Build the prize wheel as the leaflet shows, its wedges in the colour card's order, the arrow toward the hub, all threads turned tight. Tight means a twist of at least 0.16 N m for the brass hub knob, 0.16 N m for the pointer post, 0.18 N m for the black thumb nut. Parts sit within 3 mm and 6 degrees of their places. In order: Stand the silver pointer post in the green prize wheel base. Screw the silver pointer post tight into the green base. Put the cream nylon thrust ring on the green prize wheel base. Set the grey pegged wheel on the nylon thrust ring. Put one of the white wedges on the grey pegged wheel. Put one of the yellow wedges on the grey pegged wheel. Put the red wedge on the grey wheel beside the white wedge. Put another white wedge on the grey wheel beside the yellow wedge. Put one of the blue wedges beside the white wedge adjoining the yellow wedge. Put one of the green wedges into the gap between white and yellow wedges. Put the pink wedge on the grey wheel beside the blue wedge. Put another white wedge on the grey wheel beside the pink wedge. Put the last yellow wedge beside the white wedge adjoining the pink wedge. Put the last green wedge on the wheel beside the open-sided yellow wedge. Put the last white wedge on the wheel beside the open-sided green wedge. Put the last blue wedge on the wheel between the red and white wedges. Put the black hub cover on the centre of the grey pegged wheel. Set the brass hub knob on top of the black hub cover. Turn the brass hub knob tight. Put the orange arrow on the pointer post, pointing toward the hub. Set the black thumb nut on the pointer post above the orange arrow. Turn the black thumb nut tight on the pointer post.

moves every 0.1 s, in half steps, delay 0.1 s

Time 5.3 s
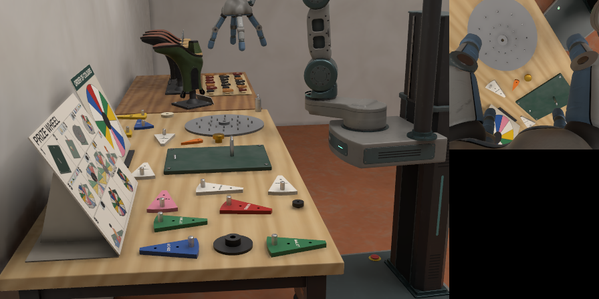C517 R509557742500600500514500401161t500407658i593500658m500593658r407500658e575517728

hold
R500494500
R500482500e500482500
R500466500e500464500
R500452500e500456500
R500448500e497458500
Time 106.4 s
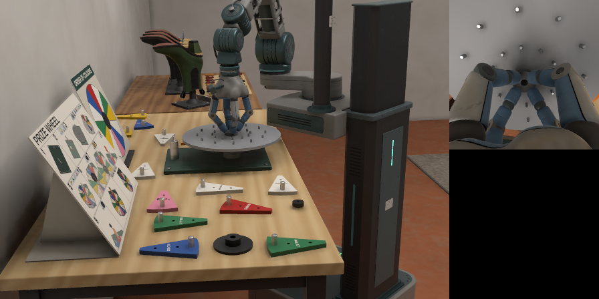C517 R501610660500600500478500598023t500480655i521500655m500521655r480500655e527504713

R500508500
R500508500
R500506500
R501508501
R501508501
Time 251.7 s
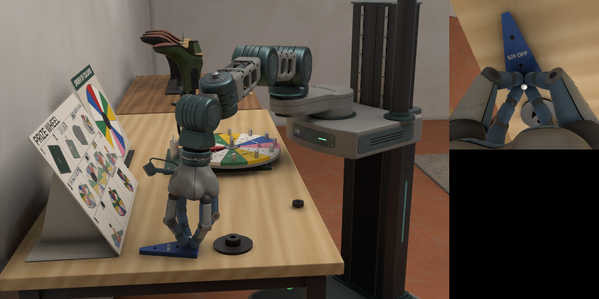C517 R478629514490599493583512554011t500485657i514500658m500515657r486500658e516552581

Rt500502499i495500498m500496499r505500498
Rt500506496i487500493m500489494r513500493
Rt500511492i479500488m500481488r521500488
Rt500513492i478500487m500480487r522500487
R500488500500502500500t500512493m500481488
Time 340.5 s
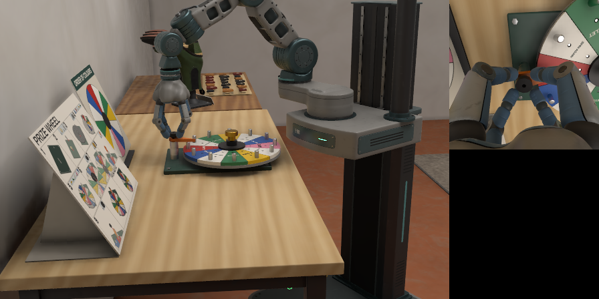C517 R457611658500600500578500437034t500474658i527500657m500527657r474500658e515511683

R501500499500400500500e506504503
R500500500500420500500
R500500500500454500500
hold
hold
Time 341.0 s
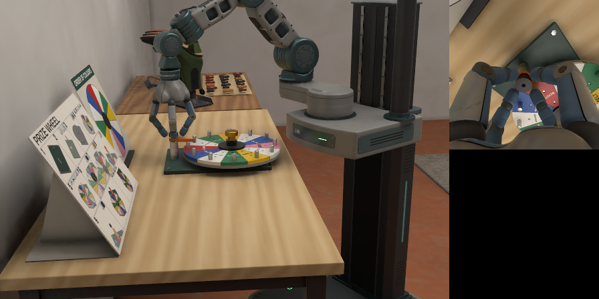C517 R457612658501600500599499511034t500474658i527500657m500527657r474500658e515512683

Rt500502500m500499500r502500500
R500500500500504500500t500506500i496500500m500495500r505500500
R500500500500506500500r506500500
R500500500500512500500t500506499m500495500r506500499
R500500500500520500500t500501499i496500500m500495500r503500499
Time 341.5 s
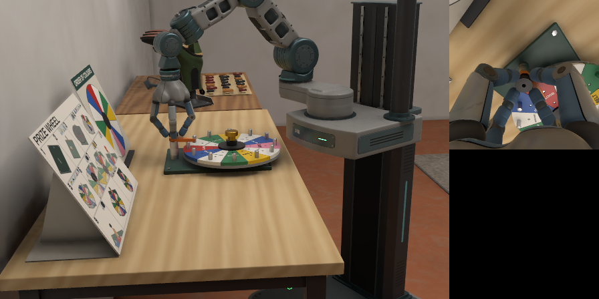C517 R457612658500600500600500510027t500478658i524500657m500524657r477500658e515512683

R500500500500538500500i496500500m500495500r500500499
R501500501501560501500m500501500
R500500500501584501500t500504499i497500499m500496498r505500498
R500500500500602500500t500508497i491500496m500489495r513500495e501502501
R500500500500612500500t500512495i485500492m500482491r520500491
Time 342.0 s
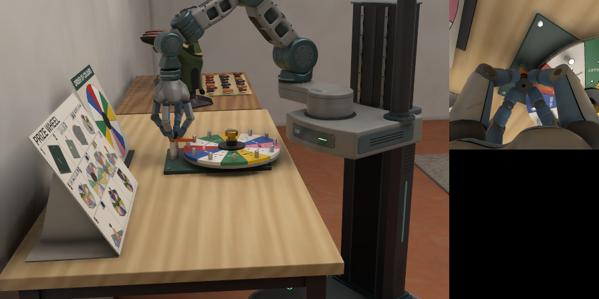C517 R457612658500600500594500466025t500478657i521500658m500522658r478500657e515511682

R500500500500614500500t500512494i484500491m500481490r519500491
R500500500500614500500
R500498500500614500500
R500498500500614500500e501502501
R500498500500614500500
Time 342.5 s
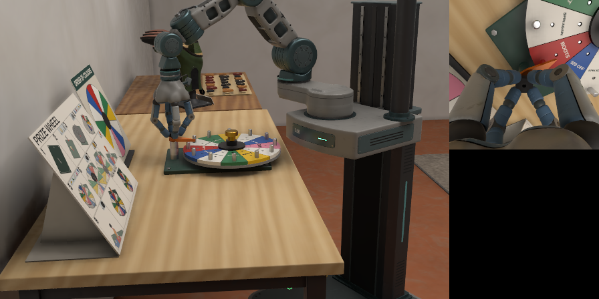C517 R457612658500600500518500402021t500480657i520500657m500520657r480500657e515511682

R500498500499614501500
R499498501500614500500
R499498501500614500500
R499498501500614500500e501502501
R499498501500614500500
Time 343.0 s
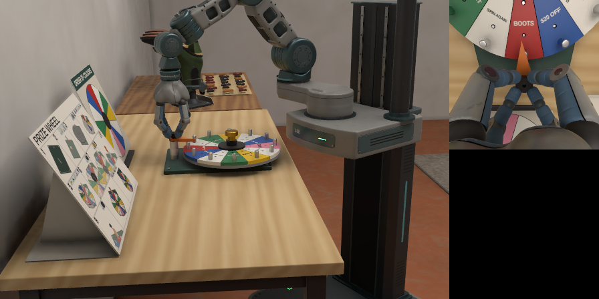C517 R457612658500600501424500435021t500480657i520500657m500520657r480500657e515510682

R499498501499614501500
R499498501499614501500
R500498500500614500500
R499498501500614500500
R499498501500614500500e503500503
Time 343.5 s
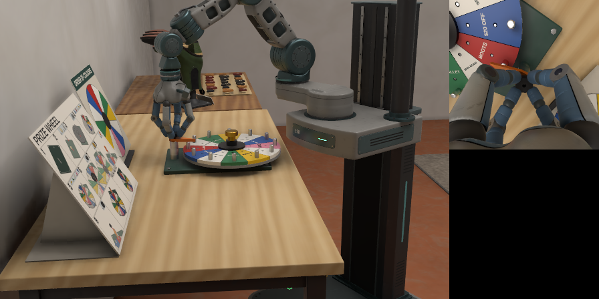C517 R457612657500600500406500533021t500480657i520500656m500520657r480500657e514510682

R501498501499614501500
R500498503499614501500
R499498501500614500500
R500498500500614500500
R500498500500614500500e501502501
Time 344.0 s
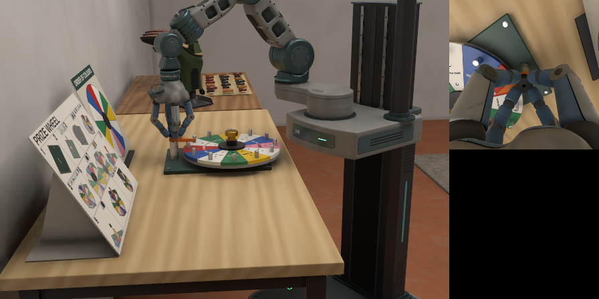C517 R457612657500600500481500598021t500480657i520500656m500520657r480500657e514509681

R500498500500612500500
R501498501500600500500
R500498500500582500500
R501498501501548501500
R501498501501518501500t500511495m499482491
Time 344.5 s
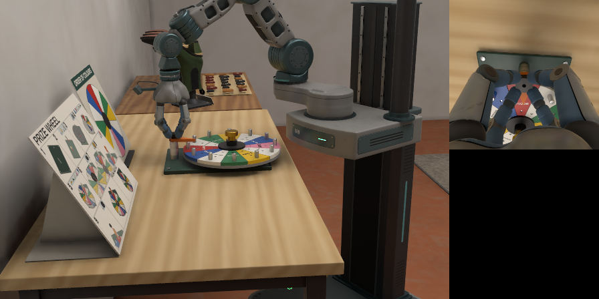C517 R457612657500600500568500574021t500480657i520500656m500520657r480500657e514509681

Rm499482491
Rm499482491
Rt500508496i488500494m499486493r514500493
R500498500500496500500t500503499i496500498m500495498r505500498
R500498500500490500500t500499500i501500500m500501500r499500500
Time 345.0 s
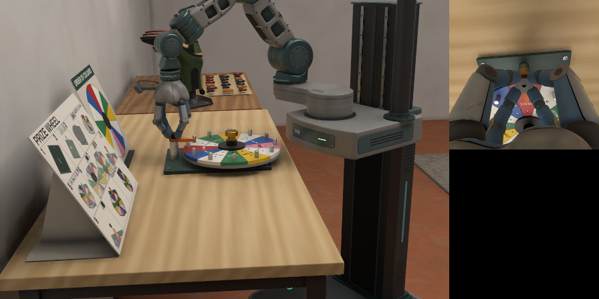C517 R457612658500600500573500568022t500480657i520500656m500520657r480500657e514509681

R500498500500472500500t500497500i503500500m500503500r497500500
R500500500500450500500t500496500i504500500m500504500r496500500
R500500500500422500500
R500500500500398500500i501500500e504504504
R500500500500386500500t500499500i501500500m500502500r498500500
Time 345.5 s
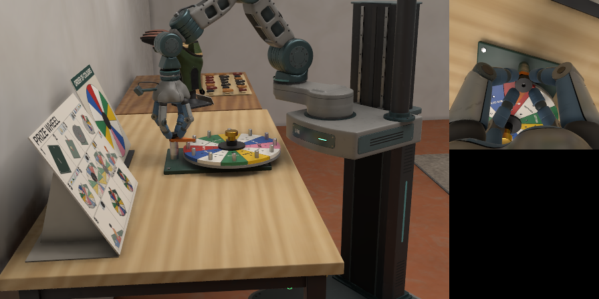C517 R457612658500600500535500594031t500475657i524500657m500525657r475500657e514509681

R501500501500384500500t500499500
R500500500500384500500t500499500i502500501
R500500500500384500500t500499500e504506504
R500500500500384500500
R500500500501384499500
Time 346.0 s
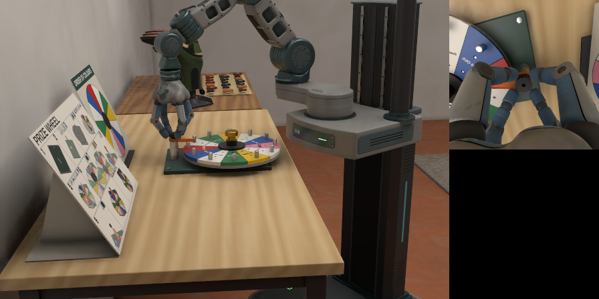C517 R457612658500600500435500576033t500474657i526500657m500526657r474500658e515510682

R499500499500384500500
R500500500500384500500
R501498501500384500500
R500500500500384500500e504506504
R499500499500384500500
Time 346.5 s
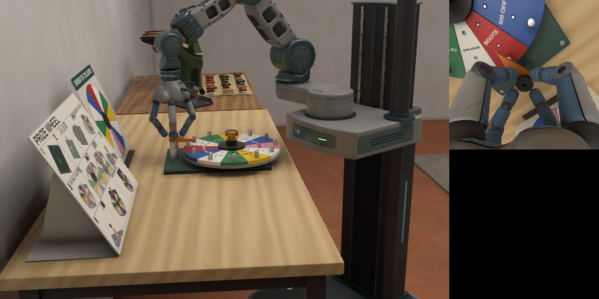C517 R457612658500600500402500480034t500474657i526500658m500526657r474500658e515510682

R501500501500384500500
R500500500500384500500
R499500499501384501500
R500500500501384501500e503506500
R501500499500384500500
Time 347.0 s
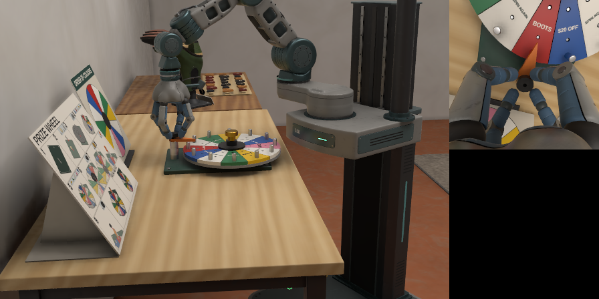C517 R457612658500600500470500404034t500474657i526500658m500526657r474500658e515510682

R501500501500384500500
R500500500500384500500
R499500499501384501500
R500498500501384501500e503506500
R500500500500384500500
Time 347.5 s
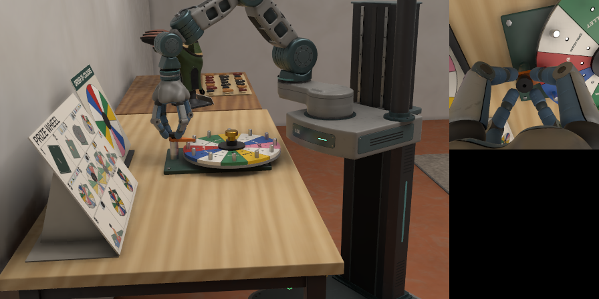C517 R457612658500600500569500428034t500474657i526500658m500526657r474500658e515511683

R501500501500388500500
R500500500500398500500
R500500500500416500500
R500500500500452500500
R500500500500482500500
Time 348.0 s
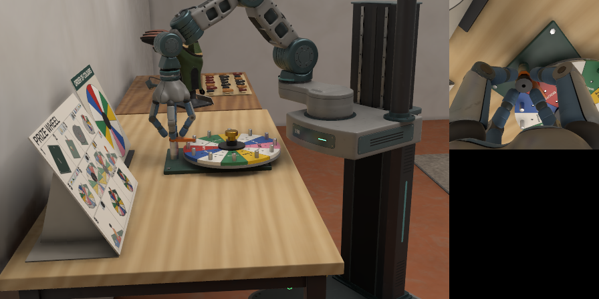C517 R457612658500600500600500509034t500474657i526500658m500526657r474500658e515511683

hold
hold
R500500500500504500500t500505500i495500500m500495500r505500500
R500500500501508501500
R500498500501512501500i495500500m500495500r505500500
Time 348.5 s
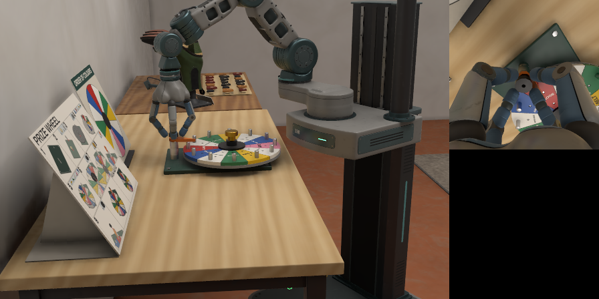C517 R457612658500600500599500511030t500476657i524500658m500524658r475500658e515511683

R501498499500520500500t500505500i495500500m500495500r501500500
R500500500500538500500t500500501i495500500m500499500
R500500500500560500500t500501499i498500499m500498499r503500499e501506501
R500500500500584500500t500505497i492500496m500491496r510500496
R500500500500602500500t500510495i486500492m500484492r517500492
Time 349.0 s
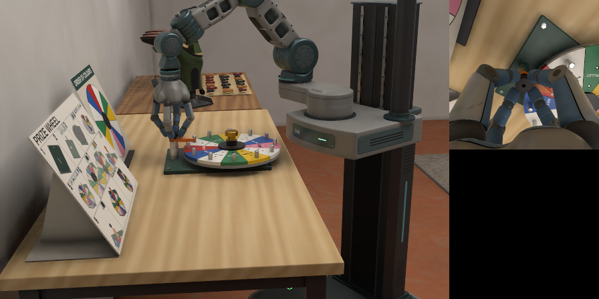C517 R457612658500600500597500475025t500478658i520500658m500522658r477500658e515511683

R499500499500612500500t500512494i482500490m500481490r520500490
R499500499500614500500
R500500500499614501500i483500491
R500500500500614500500e501500501
R497498500500614500500
